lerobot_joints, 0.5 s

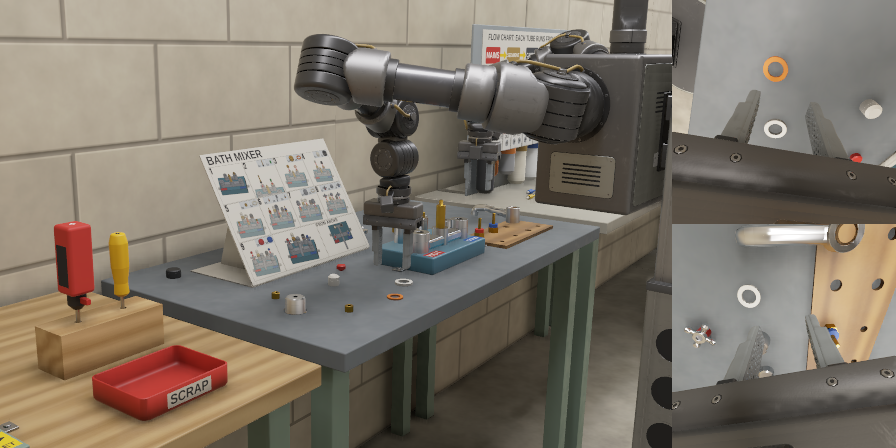R joints 109 39 -127 83 -67 18 29, 579 -391 940, 0 0 -100, -97 -25 0, 46. L joints 103 38 -120 133 -67 -7 105, 390 262 891, 0 0 -100, 97 25 0, 51. Torso joints 730. Base. Camera -497 1469 1304, 64 -74 -22, -76 -65 1
{"right_j1.pos": 109.5, "right_j2.pos": 38.9, "right_j3.pos": -127.3, "right_j4.pos": 83.5, "right_j5.pos": -67.1, "right_j6.pos": 17.6, "right_j7.pos": 28.5, "right_grip.pos": 42, "left_j1.pos": 103.3, "left_j2.pos": 38.4, "left_j3.pos": -120.1, "left_j4.pos": 132.6, "left_j5.pos": -66.9, "left_j6.pos": -6.6, "left_j7.pos": 104.6, "left_grip.pos": 46, "t1.pos": 729.7, "forward.pos": 0.0, "left.pos": 0.0, "turn_left.pos": 0.0}

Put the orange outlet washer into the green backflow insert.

{"right_j1.pos": 109.6, "right_j2.pos": 38.9, "right_j3.pos": -127.3, "right_j4.pos": 83.7, "right_j5.pos": -67.1, "right_j6.pos": 17.5, "right_j7.pos": 28.6, "right_grip.pos": 42, "left_j1.pos": 99.8, "left_j2.pos": 41.2, "left_j3.pos": -122.5, "left_j4.pos": 134.4, "left_j5.pos": -66.1, "left_j6.pos": -12.1, "left_j7.pos": 102.9, "left_grip.pos": 46, "t1.pos": 729.1, "forward.pos": 0.0, "left.pos": 0.0, "turn_left.pos": 0.0}
